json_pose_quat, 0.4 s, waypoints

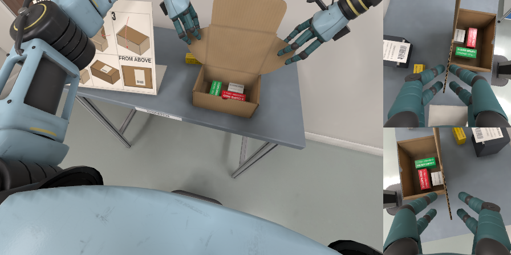R 616 -168 1007, 10 46 -88, 98 -21 0, 37, tips 19 -25 131, 19 28 131, -19 27 131, -19 -29 131. L 625 140 1008, 7 -47 -88, -99 -14 0, 6, tips 19 10 131, 19 -12 131, -19 -16 131, -19 12 131. Base. Head 14 60. Camera 119 16 1283, 48 12 -87, 25 -97 0
{"right": {"position": [0.616, -0.168, 1.007], "rotation": [0.152, -0.754, -0.611, -0.189], "gripper": 0.037, "thumb": [0.019, -0.025, 0.131], "index": [0.019, 0.028, 0.131], "middle": [-0.019, 0.027, 0.131], "ring": [-0.019, -0.029, 0.131]}, "left": {"position": [0.625, 0.140, 1.008], "rotation": [0.158, 0.732, -0.636, 0.184], "gripper": 0.006, "thumb": [0.019, 0.010, 0.131], "index": [0.019, -0.012, 0.131], "middle": [-0.019, -0.016, 0.131], "ring": [-0.019, 0.012, 0.131]}, "base": [0.000, 0.000, 0.000], "head": [0.251, 1.045]}

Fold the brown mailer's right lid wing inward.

{"right": {"gripper": 0.021, "thumb": [0.019, -0.017, 0.131], "index": [0.019, 0.019, 0.131], "middle": [-0.019, 0.019, 0.131], "ring": [-0.019, -0.020, 0.131]}, "left": {"gripper": 0.000, "thumb": [0.019, 0.008, 0.131], "index": [0.019, -0.006, 0.131], "middle": [-0.019, -0.013, 0.131], "ring": [-0.019, 0.005, 0.131]}}
